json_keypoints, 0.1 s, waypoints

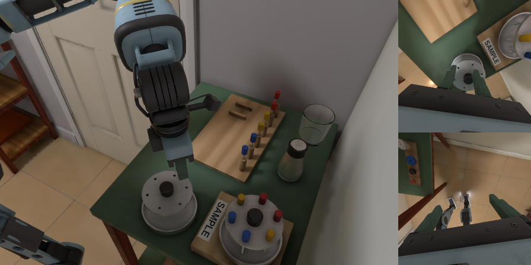R 360 -166 766, 0 0 -100, 0 -100 0, 110. L 481 149 979, 6 3 -100, 36 -93 -1, 39. Base. Camera 564 -220 1474, -8 68 -73, 99 10 -1
{"right": {"points": [359.5, -165.6, 886.0, 359.8, -100.6, 766.0, 359.8, -230.6, 766.0]}, "left": {"points": [473.6, 145.7, 1098.3, 491.7, 122.0, 978.4, 470.4, 176.7, 978.8]}, "base": [0.0, 0.0, 0.000]}

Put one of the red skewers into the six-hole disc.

{"right": {"points": [359.3, -165.7, 885.1, 359.4, -100.7, 765.1, 359.4, -230.7, 765.1]}, "left": {"points": [488.9, 166.8, 1101.3, 511.0, 146.8, 981.4, 487.5, 200.7, 982.5]}, "base": [0.1, -0.1, 0.000]}
